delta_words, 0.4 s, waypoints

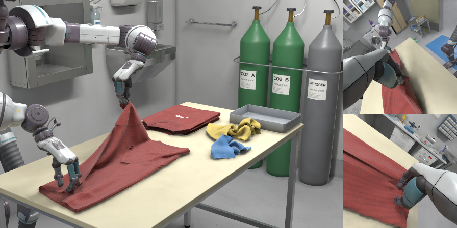R -367 730 1557, 0 100 -1, 81 0 -59, 34, tips 21 31 153, 30 85 154, 6 85 155. L -199 542 1981, 0 100 0, 59 0 80, 0, tips 20 -49 153, 32 -60 154, 6 -63 154. Base. Camera 764, 0 29 96, 100 0 0

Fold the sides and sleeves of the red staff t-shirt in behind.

R down 5 tipright 1 open 1t500499499i500500501m500500500 L right 0 open 1t504472489i497517492m501509496
